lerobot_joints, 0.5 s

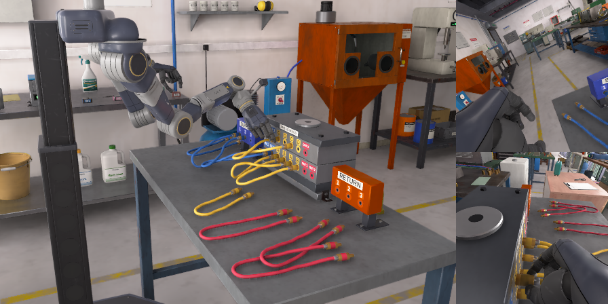R joints -35 48 11 54 -56 -100 129, 611 -92 996, 52 -9 -85, -20 -98 -1, 1, tips 10 38 122, 15 63 126, 7 45 63, -10 43 56, -22 41 51. L joints 33 32 39 110 40 -111 -36, 395 452 1105, 37 -20 -91, -93 -17 -34, 19, tips 15 -23 124, 15 -71 125, 6 -43 74, -10 -40 66, -21 -39 60. Torso joints 679. Base. Camera -101 -1489 1445, 34 89 -31, 93 -36 0
{"right_j1.pos": -35.3, "right_j2.pos": 48.3, "right_j3.pos": 10.8, "right_j4.pos": 54.4, "right_j5.pos": -55.8, "right_j6.pos": -99.9, "right_j7.pos": 129.3, "right_grip.pos": 1, "right_thumb_x.pos": 9.8, "right_thumb_y.pos": 37.9, "right_thumb_z.pos": 122.4, "right_index_x.pos": 15.4, "right_index_y.pos": 62.8, "right_index_z.pos": 126.1, "right_middle_x.pos": 6.6, "right_middle_y.pos": 44.9, "right_middle_z.pos": 62.7, "right_ring_x.pos": -10.2, "right_ring_y.pos": 43.2, "right_ring_z.pos": 56.1, "right_little_x.pos": -21.7, "right_little_y.pos": 41.4, "right_little_z.pos": 51.0, "left_j1.pos": 33.4, "left_j2.pos": 31.6, "left_j3.pos": 39.2, "left_j4.pos": 110.4, "left_j5.pos": 39.6, "left_j6.pos": -111.0, "left_j7.pos": -35.5, "left_grip.pos": 20, "left_thumb_x.pos": 14.7, "left_thumb_y.pos": -23.1, "left_thumb_z.pos": 124.0, "left_index_x.pos": 15.0, "left_index_y.pos": -71.5, "left_index_z.pos": 125.3, "left_middle_x.pos": 6.2, "left_middle_y.pos": -43.3, "left_middle_z.pos": 74.0, "left_ring_x.pos": -9.7, "left_ring_y.pos": -39.9, "left_ring_z.pos": 66.0, "left_little_x.pos": -21.0, "left_little_y.pos": -38.7, "left_little_z.pos": 59.9, "t1.pos": 679.3, "forward.pos": 0.0, "left.pos": 0.0, "turn_left.pos": 0.0}

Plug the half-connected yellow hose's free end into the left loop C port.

{"right_j1.pos": -35.4, "right_j2.pos": 48.1, "right_j3.pos": 10.8, "right_j4.pos": 54.7, "right_j5.pos": -55.5, "right_j6.pos": -100.1, "right_j7.pos": 129.0, "right_grip.pos": 7, "right_thumb_x.pos": 9.6, "right_thumb_y.pos": 33.5, "right_thumb_z.pos": 122.0, "right_index_x.pos": 14.6, "right_index_y.pos": 67.2, "right_index_z.pos": 125.8, "right_middle_x.pos": 6.6, "right_middle_y.pos": 44.7, "right_middle_z.pos": 63.3, "right_ring_x.pos": -10.6, "right_ring_y.pos": 42.7, "right_ring_z.pos": 55.5, "right_little_x.pos": -21.3, "right_little_y.pos": 41.3, "right_little_z.pos": 51.0, "left_j1.pos": 33.4, "left_j2.pos": 31.6, "left_j3.pos": 39.1, "left_j4.pos": 110.4, "left_j5.pos": 39.6, "left_j6.pos": -111.0, "left_j7.pos": -35.5, "left_grip.pos": 20, "left_thumb_x.pos": 14.8, "left_thumb_y.pos": -23.0, "left_thumb_z.pos": 124.1, "left_index_x.pos": 14.9, "left_index_y.pos": -71.5, "left_index_z.pos": 125.2, "left_middle_x.pos": 6.1, "left_middle_y.pos": -43.5, "left_middle_z.pos": 73.7, "left_ring_x.pos": -9.8, "left_ring_y.pos": -39.9, "left_ring_z.pos": 65.9, "left_little_x.pos": -20.7, "left_little_y.pos": -38.6, "left_little_z.pos": 59.9, "t1.pos": 679.3, "forward.pos": 0.1, "left.pos": 0.1, "turn_left.pos": 0.0}
